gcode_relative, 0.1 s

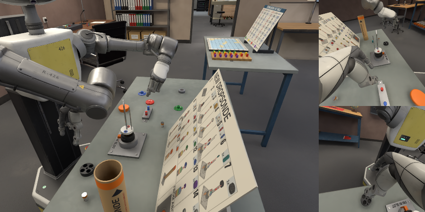R 453 -269 162, -9 -35 -93, -97 25 1, 40, tips 12 12 134, 17 89 136, 7 47 80, -11 44 71. L 537 126 162, -37 -17 -91, -44 90 1, 15, tips 15 -29 134, 16 -73 135, 7 -47 80, -11 -44 71. Base. Camera 933 -574 566, -37 77 -52, 90 43 -1

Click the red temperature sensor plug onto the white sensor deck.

T1 G91 G1 X0.1 Y-0.6 Z0.1 A0.0 B0.0 C0.0 S40.3
T2 G91 G1 X1.7 Y1.0 Z-6.0 A-0.2 B-0.3 C-3.1 S15.2
